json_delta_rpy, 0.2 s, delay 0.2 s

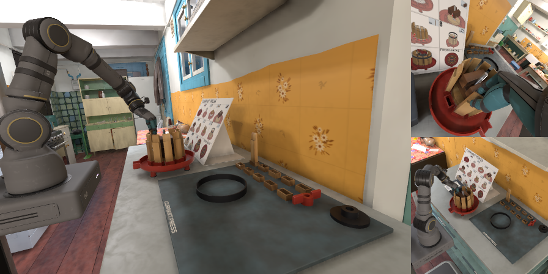R 395 208 146, 14 11 -98, 46 -89 -3, 4, tips 12 30 105, 18 45 106, 3 48 105. Base. Camera 358 -641 282, 29 93 -20, 95 -31 -8

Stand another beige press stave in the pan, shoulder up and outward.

{"arm": {"grip": 0.07, "thumb": {"thumb_x": -1.0, "thumb_y": -5.1, "thumb_z": 1.0}, "index": {"index_x": 0.1, "index_y": 3.1, "index_z": 0.0}, "middle": {"middle_x": 0.0, "middle_y": 2.0, "middle_z": 0.0}}}
